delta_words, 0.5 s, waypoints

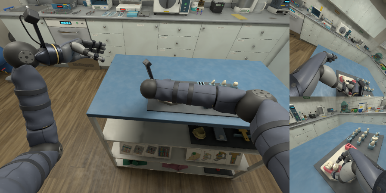R 76 455 514, -20 74 64, 95 0 30, 18, tips 16 24 124, 16 69 125, 6 44 67, -10 40 59, -22 41 54. L -159 234 454, 92 35 17, 20 -5 -98, 96, tips 15 12 123, 21 -106 124, 4 -106 125, -13 -107 122, -28 -104 102. Camera 524, 0 72 69, 100 0 0

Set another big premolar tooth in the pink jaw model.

R right 6 up 42 ccw 1 open 1t499499500i500501500m500500507r500500504l501499505 L right 0
